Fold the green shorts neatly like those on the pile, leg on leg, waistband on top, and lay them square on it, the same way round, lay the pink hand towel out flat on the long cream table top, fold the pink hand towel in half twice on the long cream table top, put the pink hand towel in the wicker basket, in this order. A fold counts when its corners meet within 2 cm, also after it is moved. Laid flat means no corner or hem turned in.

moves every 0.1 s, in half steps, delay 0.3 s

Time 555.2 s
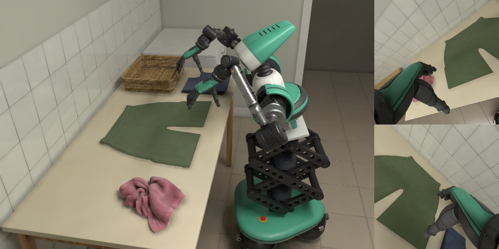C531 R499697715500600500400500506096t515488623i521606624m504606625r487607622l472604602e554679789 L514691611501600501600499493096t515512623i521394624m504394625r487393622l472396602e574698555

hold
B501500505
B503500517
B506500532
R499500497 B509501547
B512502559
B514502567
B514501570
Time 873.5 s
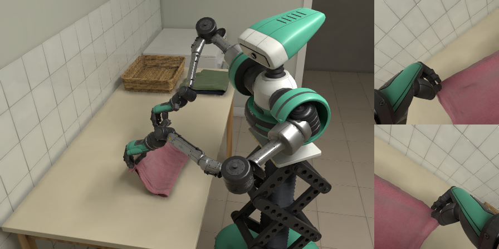C531 R459726628477597499406478526002t513535624i522552626m503553628r487547622l472549609e521637687 L443726564480597512595522477000t516458622i521441626m503445625r487450621l472448609e535691491

R480452503503500514500e511484498 L482452504503498514500l500501500
R475454503503500514500 L480452503503498514500
R471456504503500514500 L475456503503498514500
R468460505503500514500 L471460504503498514500
R463464507503500514500 L466466506503498514500
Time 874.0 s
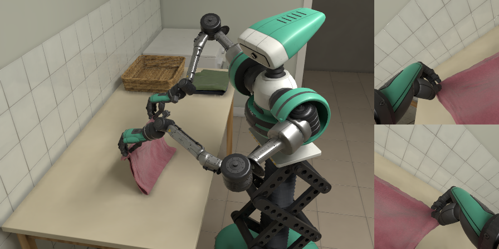C531 R454713629465594502410466525002t514536624i522552626m503553628r487547622l472549609e525633688 L438713565468594515592534479000t516458622i521441626m503445625r487450621l472448609e534689490

R459470508502500511500 L463470507501496513500e485488518
R456476509503500510500i496473487 L460474509502496511500
R454476508503498510500e493494491 L457476507503498510500
R454478508502498511500e491494490 L457478507503498510500
R454480508503498510500 L457480507503498510500
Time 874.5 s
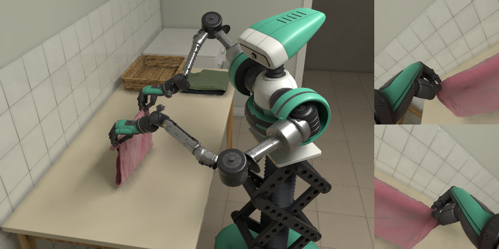C531 R444703631455589505414455524002t514536624i522552626m503553628r487547622l472549609e526631688 L428703567457589516587546483000t516457622i521441626m503445625r487450621l472449609e532686494

R452484510501500509500t507542478 L457484507501498509500r500501500
R452484510501500509500 L454484508501498509500
R452486510501500509500 L454484508501498509500
R452486510502498507500t507542477m503481490 L457486507501498509500
R459488508502498507500 L461488507502498507500
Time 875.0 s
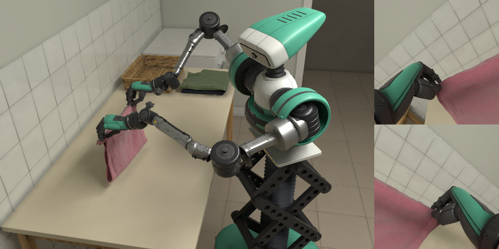C531 R430698634447585506418447522001t514536624i522552626m503553628r487547622l472549609e523630685 L416698569450585517583553485000t516457622i521441626m503445625r487450621l472449609e527683502

R466490506502500507500 L466490506502498505500
R474492505 L475494503502498505500
R483494504500500504500e493496489 L484496503
R493498502e496496492 L493496502
Re499500497 L498498499499500502500
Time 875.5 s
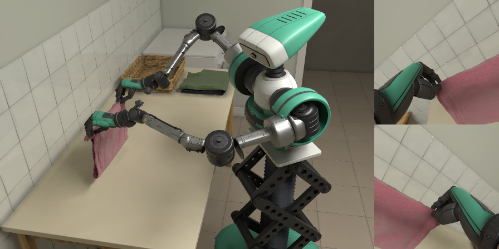C531 R419695636442581507421442521001t514536624i522552626m502553628r487547622l472549609e519631682 L405694571445581518581558487000t516457622i521440626m503445625r487451621l472449609e523680512

hold
hold
R500498500
hold
hold
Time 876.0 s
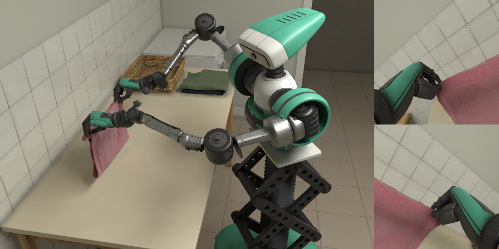C531 R417694636441580507422441521001t514537624i522552626m502553628r487547622l472549609e518631681 L403694571443580518580559487000t516457622i521440626m503445625r487451621l472449609e522680515

hold
hold
hold
hold
hold
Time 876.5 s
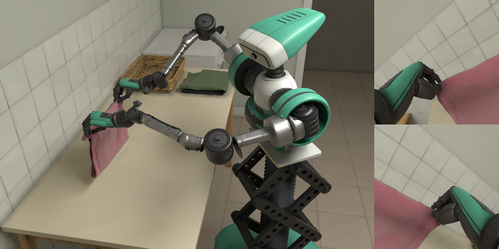C531 R417694636441580507422441521001t514537624i522552626m502553628r487547622l472549609e518630681 L403694571443580518580559487000t516457622i521440626m503445625r487451621l472449609e522680515

Re500508506
Re502532524
Re501556537
Re501564537
Re503558531
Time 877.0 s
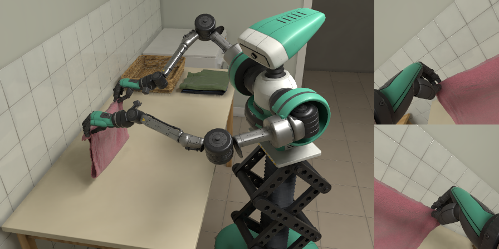C531 R417694636441580507422441521001t514537624i522552626m502553628r487547622l472549609e518631681 L403694571443580518580559487000t516457622i521440626m503445625r487451621l472449609e522680515

Re505556527
Re501556520
Re503546516
Re502538511
Re501536509
